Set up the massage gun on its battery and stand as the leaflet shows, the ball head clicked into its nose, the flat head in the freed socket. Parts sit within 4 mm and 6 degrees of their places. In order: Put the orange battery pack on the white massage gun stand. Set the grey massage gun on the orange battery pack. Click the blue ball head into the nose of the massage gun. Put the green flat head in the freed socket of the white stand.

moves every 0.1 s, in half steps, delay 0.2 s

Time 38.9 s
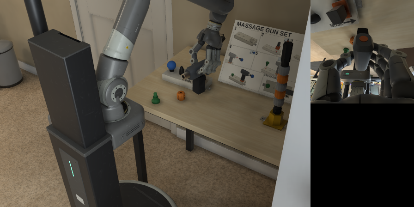C536 R535704600467591474567503426038t500468675i530529678m500529678r470529678e483599569

R502478504503462503500
R502478506503464503500
R502480506503464503500
R502478506503462503500
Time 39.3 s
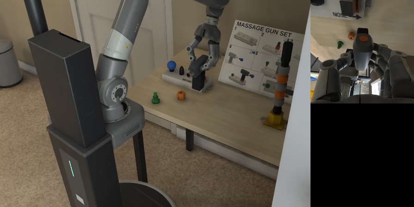C536 R536700601474591467586506449038t500468675i530529678m500529678r470529678e481598568

R502478506502462504500
R503478507502464506500
R504476509504464505500
R506474508503464503500
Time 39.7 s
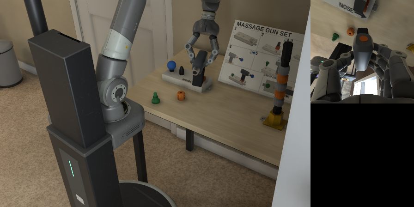C536 R536696602482591463597510476038t500468675i530529678m500529678r470529678e480597567

R505474511503464503500
R506474515503464503500
R508472514503462503500
R506470515504462505500
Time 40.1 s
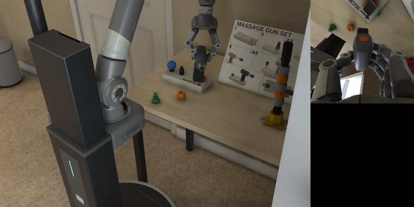C536 R538691605490592462599513504038t500468675i530529678m500529678r470529678e477595566

R508470518504464505500
R511470521503464503500
R512470523503464503500
R512470528503464503500
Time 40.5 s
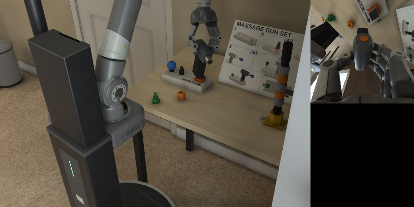C536 R540685608498593463593515533038t500468675i530529678m500529678r470529678e476594565

R512474534503462503500
R515482539504462505500
R515492544504464505500
R513504545503468503500
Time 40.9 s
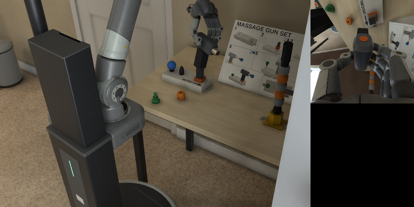C536 R543679615506594466579516559038t500468675i530529678m500529678r470529678e476595566

R510514544503470503500
R506518534503478501500
R505514522503486501500
R500506509
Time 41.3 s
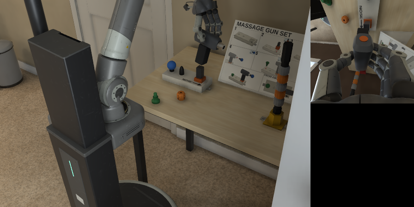C536 R546682626512595471561516578038t500468675i530529678m500529678r470529678e478597570

R498500501500498500500
hold
R500496500
R500496500502500499500
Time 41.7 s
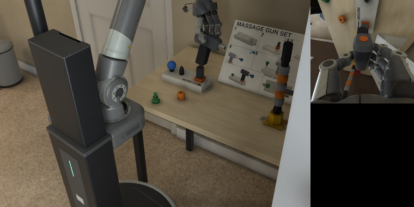C536 R546684627512595471558516580038t500468675i530529678m500529678r470529678e479598570

R502504499502498499500
R502512499502496499500
R501512502
R498508501
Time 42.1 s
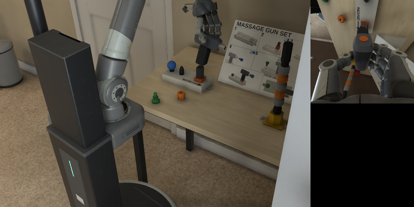C536 R547685627513595472557515580038t500468675i530529678m500529678r470529678e479597570

R498508501
R498506501
R496502500
R490498498
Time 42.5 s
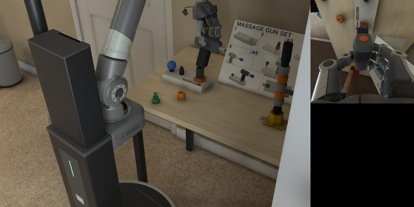C536 R547688627513595473557515581038t500468675i530529678m500529678r470529678e479598570

R483496496501500497500
R476496495501500493500
R472496497503500486500
R471498497502500480500
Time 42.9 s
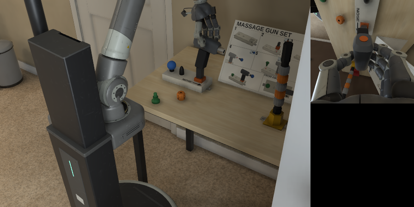C536 R544688627515595473557514581038t500468675i530529678m500529678r470529678e476596568

R474500496502500480500
R479502496502500484500
R486506497502500488500
R491506500500498491500
